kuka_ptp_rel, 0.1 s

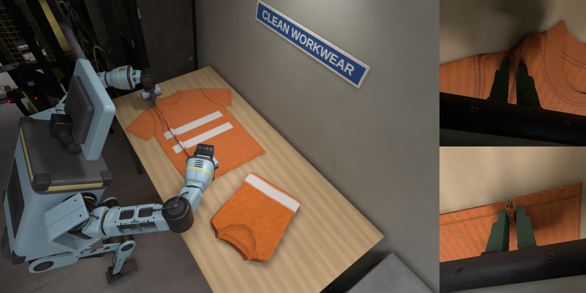R joints 135 35 -104 84 -81 83 -42, 600 -215 15, 1 0 -100, -100 0 -1, 11. L joints 127 54 -90 80 91 -90 -64, 596 396 14, 1 -1 -100, 100 0 1, 11. Torso joints 275. Base. Camera 264 -805 1104, 36 52 -78, 84 -54 3

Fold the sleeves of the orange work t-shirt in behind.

R: PTP_REL {A1 -0.02, A2 -0.08, A3 0.02, A4 -0.08, A5 0.06, A6 0.07, A7 -0.01}
R: GRIP(8.0)
L: PTP_REL {A1 0.02, A2 -0.19, A3 -0.03, A4 -0.23, A5 0.05, A6 -0.20, A7 -0.03}
L: GRIP(8.0)
